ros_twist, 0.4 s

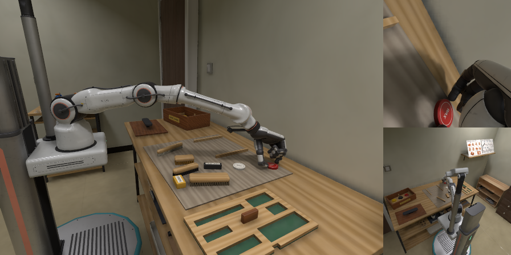R 877 -421 14, 4 -44 -90, 100 9 0, 32, tips 22 30 159, 22 104 160, 9 62 105, -14 57 94, -30 56 84. Base. Camera 200 -1002 440, 40 87 -29, 91 -41 1

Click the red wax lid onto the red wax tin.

twist: {linear: {x: 0.001, y: -0.001, z: -0.001}, angular: {x: 0.00, y: 0.00, z: 0.00}}
gripper: {position: 0.025}
thumb: {thumb_x: 0.003, thumb_y: 0.011, thumb_z: -0.011}
index: {index_x: 0.003, index_y: -0.014, index_z: -0.010}
middle: {middle_x: 0.000, middle_y: 0.000, middle_z: 0.000}
ring: {ring_x: 0.000, ring_y: 0.000, ring_z: 0.000}
little: {little_x: 0.000, little_y: 0.000, little_z: 0.000}
cmd_vel: {linear: {x: 0.000, y: 0.000}, angular: {z: 0.000}}
